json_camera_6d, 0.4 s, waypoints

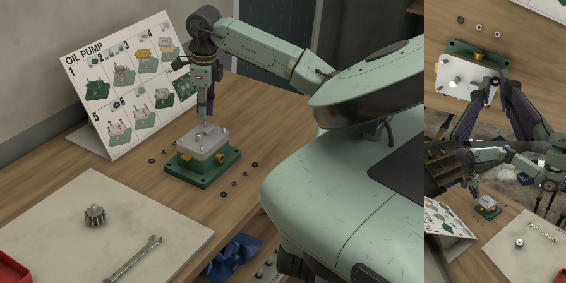R -22 -81 1371, -1 82 58, 27 -55 79, 16. Base. Camera 848, 1 -82 -57
{"arm": {"position": [-0.022, -0.081, 1.371], "rotation": [-0.963, -0.163, 0.213, 0.268, -0.552, 0.790], "gripper": 0.016}, "base": [0.000, 0.000, 0.000]}

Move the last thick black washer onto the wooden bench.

{"arm": {"position": [-0.052, -0.113, 1.398], "rotation": [-0.999, -0.034, 0.033, 0.047, -0.576, 0.816], "gripper": 0.000}, "base": [0.000, 0.000, 0.000]}
